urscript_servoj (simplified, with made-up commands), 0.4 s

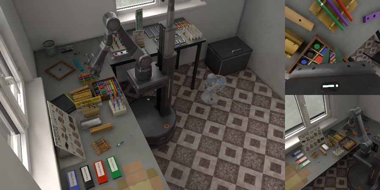R joints 5 37 108 -12 43 50, 421 -126 94, -14 -14 -98, -70 -69 20, 15. Torso joints 415. Base. Camera 735 1463 1514, -28 -63 -72, -90 43 -2
servoj([0.0803, 0.6481, 1.8792, -0.2159, 0.7554, 0.8803])
rq_move(220)
set_torso([0.415])
set_base([0.000, 0.000, 0.0000])

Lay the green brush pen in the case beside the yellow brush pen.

servoj([0.1833, 0.6728, 1.8036, -0.1753, 0.7075, 0.4444])
set_base([0.000, 0.000, -0.0001])
